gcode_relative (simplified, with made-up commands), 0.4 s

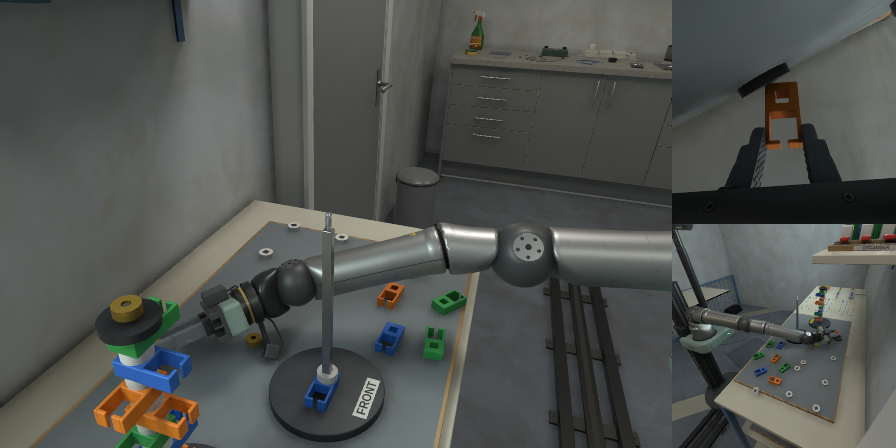R 911 285 70, 66 73 -17, -62 67 41, 31. Base. Camera 496 734 566, 27 -84 -46, -95 -32 2

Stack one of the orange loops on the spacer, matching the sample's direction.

G91 G1 X-28.1 Y-18.1 Z2.8 A-3.2 B2.7 C-0.4 S0.3
